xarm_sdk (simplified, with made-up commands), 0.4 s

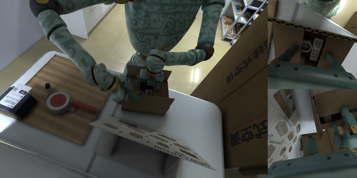R 481 -225 194, 24 75 -62, -95 31 0, 0. L 376 -132 111, 0 0 -100, 31 95 0, 100. Base. Camera 764 -374 723, -52 22 -82, 23 97 12
right.set_servo_cartesian([480.9, -225.2, 194.0, -179.6, 52.0, -107.6])
right.set_gripper_position(0)
left.set_servo_cartesian([375.8, -131.9, 111.1, -179.8, 0.1, 162.2])
left.set_gripper_position(772)
base.move(0.0, 0.0, 0.0)

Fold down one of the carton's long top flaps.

right.set_servo_cartesian([459.9, -218.5, 182.7, -179.6, 51.9, -107.6])
left.set_servo_cartesian([376.1, -132.0, 103.5, -179.7, 0.1, 162.3])
left.set_gripper_position(771)
base.move(0.3, 0.0, 0.0)
